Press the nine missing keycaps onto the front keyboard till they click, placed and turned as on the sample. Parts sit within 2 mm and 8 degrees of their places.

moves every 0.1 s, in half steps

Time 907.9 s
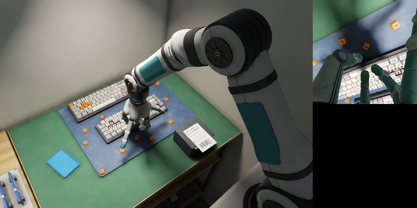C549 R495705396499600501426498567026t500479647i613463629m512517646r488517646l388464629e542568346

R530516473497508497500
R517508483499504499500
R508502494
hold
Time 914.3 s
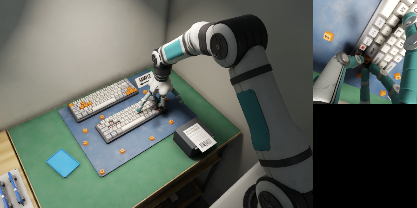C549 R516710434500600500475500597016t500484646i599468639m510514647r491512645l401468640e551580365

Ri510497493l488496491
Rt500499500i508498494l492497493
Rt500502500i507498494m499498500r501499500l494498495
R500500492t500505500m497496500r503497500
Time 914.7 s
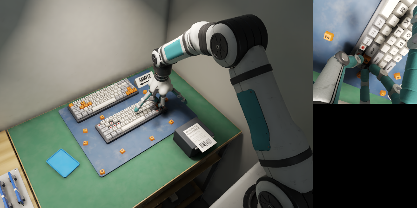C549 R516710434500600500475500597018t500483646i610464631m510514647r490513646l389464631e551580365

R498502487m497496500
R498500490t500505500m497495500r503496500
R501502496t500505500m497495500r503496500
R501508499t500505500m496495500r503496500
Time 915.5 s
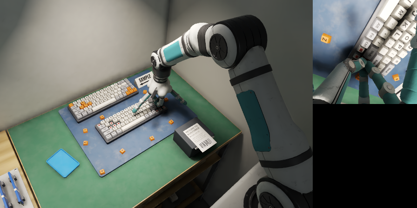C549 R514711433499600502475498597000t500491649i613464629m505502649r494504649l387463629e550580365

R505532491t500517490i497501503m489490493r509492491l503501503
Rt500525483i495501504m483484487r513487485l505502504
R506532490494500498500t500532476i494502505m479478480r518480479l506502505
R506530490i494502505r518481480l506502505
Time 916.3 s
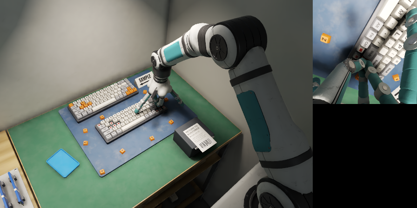C549 R514711433499600502475498597000t500492648i602467638m505500649r494502646l398467639e550581365

R506538490t500513492i497501502m490493494r508496495l501500500
Ri501500500m491494495
Rt500515492i502499499m491493495r509495495
Rt500516491m490492494r510494494
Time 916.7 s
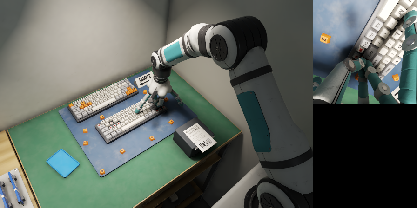C549 R514711433498600502475498597000t500491648i600467639m504500648r493502646l400467639e550581365

Rt500517490i501500499
R506542490m489491493r511493493
R506544490t500518489m489490492r511492492
Rt500519488i499500500m488489491
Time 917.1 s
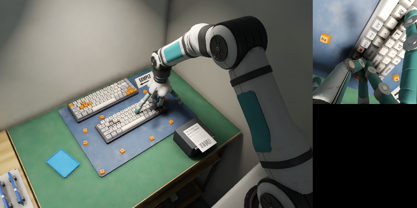C549 R514711433498600502475498597000t500491648i601467639m504500649r493502646l399467639e550581365

R506546490t500520487r512491491l501500501
Ri498501501m487487490l502501501
Rt500516491m489491493r510494494l501501501
Rt500511494i501500500m492495496r507497496l499500500
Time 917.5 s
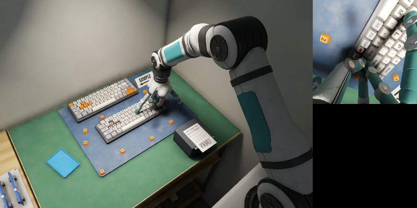C549 R514711433498600502475498597000t500492648i599468639m504500649r493502646l401468640e550581365

R506550490t500510495i504499498m494497497r506498497l496499498
R506552490t500511494i504498497m493497497r507498497l496499497
Ri503499498m493496497l497499497
Rt500512493r508497496
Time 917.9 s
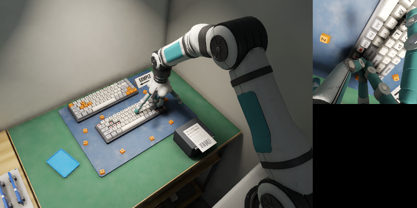C549 R514711433498600502475498597000t500491648i603467637m504500648r493502646l397467637e550581366

Rt500514492m492494495r509496495l499499499
Rt500515492i499500500m491494495r509495495
R508548488t500516491i499500501m490492494r510494494l501500501
R508524488t500511494m493496496r507497496
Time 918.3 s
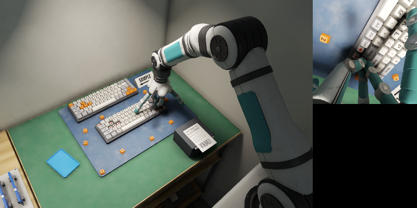C549 R514711433498600502475498597000t500491648i603466637m504500649r493502647l396466636e550581366

R506498490i501500499m493497497r507498497l500501500
R507494493m493495496r507497496l499500499
Rt500511494m492493495r508495495l499500499
Rt500512493m491492494r508494495
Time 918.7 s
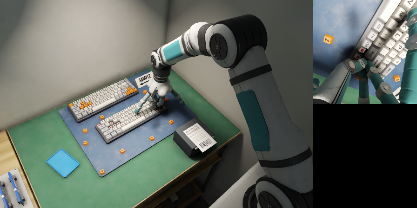C549 R515710432500600500475500597000t500493648i603467637m505503650r494504647l396467636e550580365

Ri500500501m490491494l501500501
Rt500513492i499500501m490490493r509493494
Rt500514492m489489492r509492493l502500501
Rt500512493i497501502m490491494r508494494l506502504
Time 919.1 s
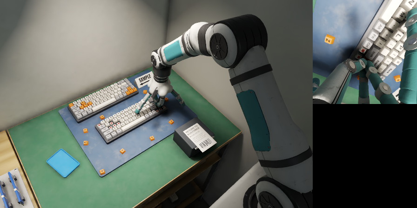C549 R515710432500600500475500597000t500493648i603467638m505502650r494503647l398467637e550580365

Rt500505497i494502504m495498498r504499498l506502504
Rt500505497i495502503
Rt500504497i497501502l501500501
Ri501500499l498499499
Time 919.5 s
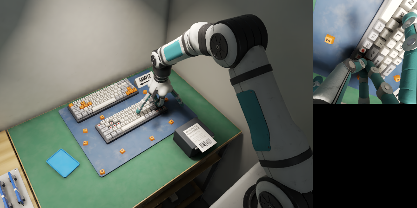C549 R515710432500600500475500597000t500493647i598468640m506504650r493505647l402468640e550580365

hold
R503500500i503499498m495498497r504498498l498499498
R503500505t500501498i505498497m497501499r502501499l496499497
R505500510t500494499i509497493m501507499r498506499l491497493
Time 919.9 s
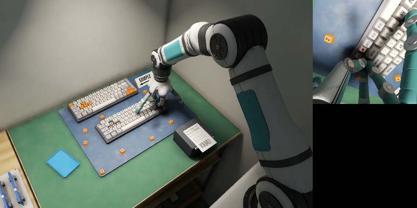C549 R515710433500600500475500597000t500492647i603467638m506504650r493505647l399467638e550580365

R506500508t500489500i511496491m504511498r496509500l489497492
R503500503t500490500i509497492m506513499r496508500l491497492
Rl494498495
Rt500498500m502504499
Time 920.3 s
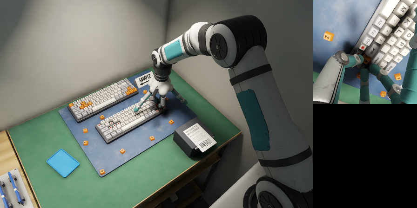C549 R516711434500600500475500597020t500482646i612464629m511516648r489513647l389464631e551581365

Rr500501500l497499497
Rt500501500l498500498
Rt500501500m500499499
hold
Rt500501500m499498500r501499500
R505500494t500505500m497496500r503496500l498499498
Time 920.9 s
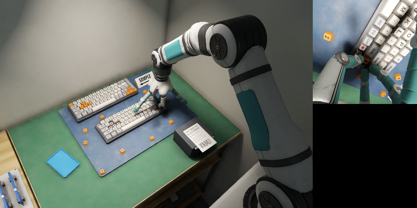C549 R516711434500600500475500597018t500483647i613463629m510514647r490513647l389464631e551581365

R508500488
Rt500505500m497495500r503496500
R503500497t500505500m497495500r504496500
R501504499t500505500m497495500r504496500
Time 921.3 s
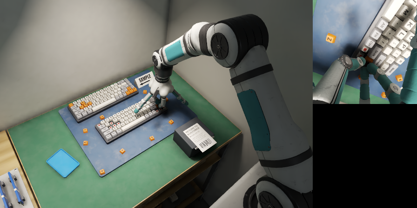C549 R516711432500600500475500597006t500489647i613463629m507509647r493509647l388464630e551580365

R501508499500498500500t500505500m496495500r504495500
R503508497500490500500t500505500m495494502r505494502
R504512496500484500500t500503498m495495500r505495499
R504526496499486499500t500512493i497501503m492490492r511489492l501500501
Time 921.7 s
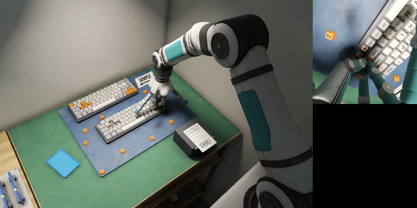C549 R516711433499600501468499595000t500492647i613463629m505504650r493504650l388464630e551580365

R504540496t500509495i494502505m494494495r509493495l508502507
R505540491t500506498i494502505m496498498r507498498
R508538488t500505498i494502505r506500499l505502504
Rt500516491i496501504m490491493r511492493l501500500
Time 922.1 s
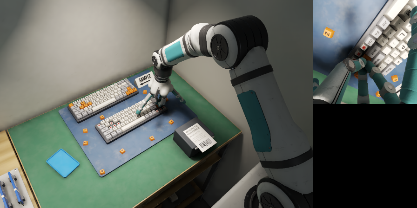C549 R516711434499600502466498594000t500491648i606465634m505502648r494501649l396466637e550581366

Rt500526482i495502504m484483485r518484485l500500499
Rt500531476i494502504m481479480r521480480l505502503
R508542488t500529477i494502504m482480481r520481481l506502504
R508546488t500525481i494502504m484483484r518484484l506502504
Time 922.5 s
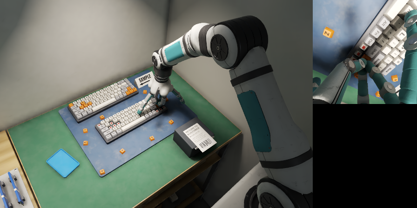C549 R516711434499600502466498594000t500492647i600467639m505502648r494500648l400467639e550581366

Rt500522485i493502504m486486488r516487488l506502504
Rt500518489i495501503m488489491r513490491
Rt500514492i499500500m491493494r511494494l501500501
Rt500509495i504499497m493496497r508497497l497499498
